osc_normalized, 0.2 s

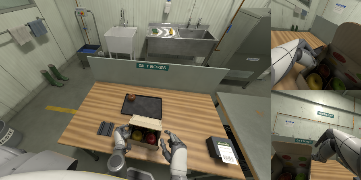R 328 -72 272, 75 39 -53, 64 -25 73, 17, tips 15 27 134, 16 74 136, 7 47 80, -11 43 71. L 387 121 138, 76 -40 -51, -47 -88 -1, 0, tips 18 -44 134, 17 -61 135, 7 -48 68, -11 -47 60. Camera 128 19 779, 66 17 -73, 24 -97 0

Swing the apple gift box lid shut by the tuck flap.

[0.007, 0.133, 0.090, -0.179, -0.114, 0.087, 0.68, 0.000, 0.000, 0.000, 0.000, 0.000, 0.000, 0.000, 0.000, 0.000, 0.000, 0.000, 0.000, 0.000, 0.000, 0.000, 0.000, 0.000, 0.000, 1.00, 0.000, 0.000, 0.000, 0.000, 0.000, 0.000, 0.000, 0.000, 0.000, 0.000, 0.000, 0.000]
